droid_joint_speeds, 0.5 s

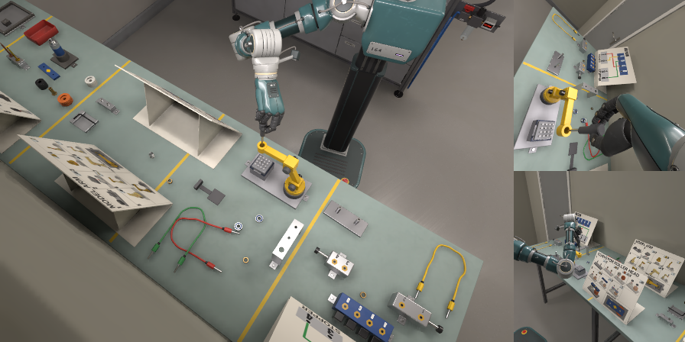R joints 43 58 -12 116 71 -91 -19, 516 -283 309, 24 -23 -94, 70 72 0, 16, tips 15 30 124, 24 60 125, 6 62 126, -10 43 56, -22 42 51. Torso joints 762. Base. Camera 1037 -130 1076, -43 -14 -89, -33 94 0

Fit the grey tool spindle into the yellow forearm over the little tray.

[-0.28, 0.02, 0.04, 0.06, -0.09, 0.20, -0.03, 0.99, 0.000, 0.000, 0.000, 0.000, 0.000, 0.000, 0.000, 0.000, 0.000, 0.000, 0.000, 0.000, 0.000, 0.000, 0.000, 0.000, 0.000, 0.000, 0.000]
